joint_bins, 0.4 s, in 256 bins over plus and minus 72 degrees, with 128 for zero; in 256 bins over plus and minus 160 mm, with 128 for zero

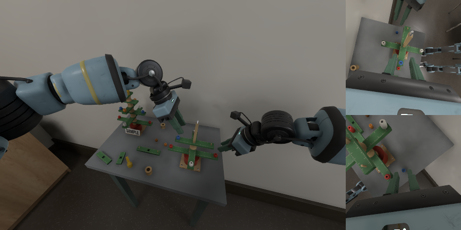R joints 130 60 -111 120 -97 49 12, 506 -211 895, 32 37 -87, 75 -66 0, 24. L joints 129 20 -92 85 -60 69 -42, 512 -31 1006, -14 -48 -87, -97 26 1, 34. Torso joints 384. Base. Head 0 38. Camera 209 0 1299, 79 0 -62, 0 -100 0

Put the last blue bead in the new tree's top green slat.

122 121 125 116 142 120 94 55 129 128 128 128 128 128 128 78 126 128 128 128 128 128
